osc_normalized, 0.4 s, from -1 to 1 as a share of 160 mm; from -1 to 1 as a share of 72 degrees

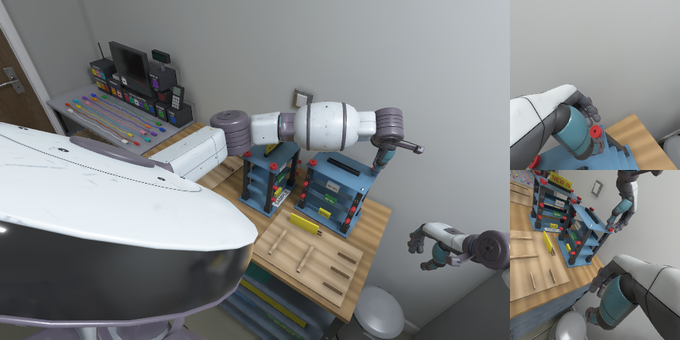R 732 -245 196, 1 0 -100, 67 74 1, 31, tips 22 32 153, 33 84 154, 9 83 154. L 905 11 272, 0 -1 -100, -97 -23 0, 35, tips 21 -30 153, 34 -85 155, 9 -86 155. Base. Camera 68 -180 890, 54 51 -67, 72 -69 5

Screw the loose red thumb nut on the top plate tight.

[0.000, 0.000, 0.000, 0.000, 0.000, 0.000, 0.48, 0.000, 0.000, 0.000, 0.000, 0.000, 0.000, 0.000, 0.000, 0.000, -0.001, -0.001, -0.005, 0.002, 0.000, 0.004, 0.41, 0.000, 0.000, 0.000, 0.000, 0.000, 0.000, 0.000, 0.000, 0.000, 0.000, 0.000, 0.000]
